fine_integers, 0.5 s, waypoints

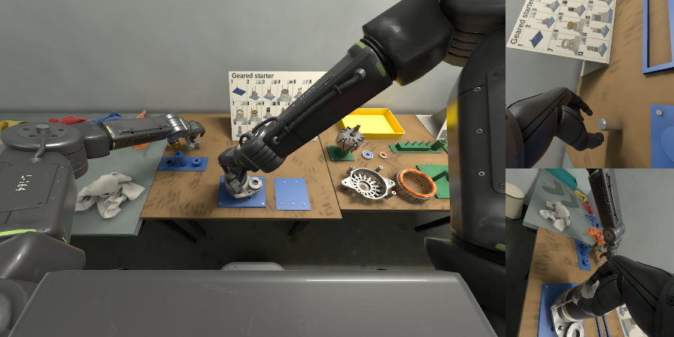R 384 62 207, 0 1 -100, 64 77 1, 11, tips 12 21 105, 13 55 105, 6 36 54, -8 33 49, -17 34 44. L 665 252 67, 23 29 -93, -79 62 0, 21, tips 13 -16 104, 13 -63 106, 5 -37 63, -8 -34 56, -18 -33 50. Base. Head 0 56. Camera 125 1 627, 56 0 -83, 0 -100 0
38430,6210,20731,10606,29546,99,1149,1204,2143,10456,1275,5456,10494,579,3647,5396,-821,3346,4921,-1749,3366,4449,66471,25215,6724,-12193,25040,2319,2096,1260,-1625,10411,1283,-6275,10565,548,-3688,6271,-846,-3425,5580,-1819,-3268,5040,0,0,0,4,9784

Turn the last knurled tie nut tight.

38505,6018,20741,24172,20020,-87,0,1461,3720,10059,1420,4387,10190,575,3696,5338,-830,3440,4809,-1804,3507,4254,66513,25292,6677,-12197,25044,2319,2055,1248,-1611,10379,1283,-6259,10567,547,-3688,6299,-849,-3426,5592,-1801,-3270,5044,14,13,1,12,9760
